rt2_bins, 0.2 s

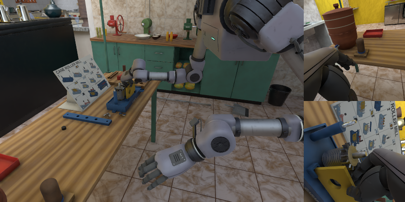R 447 -456 132, -12 -53 -84, 98 -20 -2, 2, tips 15 37 124, 21 54 126, 5 53 124, -12 43 55, -28 40 51. L 259 279 175, 25 -35 -90, -91 -39 -10, 96, tips 15 12 123, 26 -105 124, 5 -106 125, -16 -106 122, -40 -102 103. Base. Camera 280 696 645, 1 -88 -48, -100 -1 1

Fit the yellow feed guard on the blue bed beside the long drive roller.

0 128 129 124 126 127 128 255 128 128 128 128 128 128 128 128 128 128 128 128 128 128 128 128 128 128 128 128 128 0 128 128 128 128 128 128 128 128 128 128 128 128 128 128 128 128 128 128
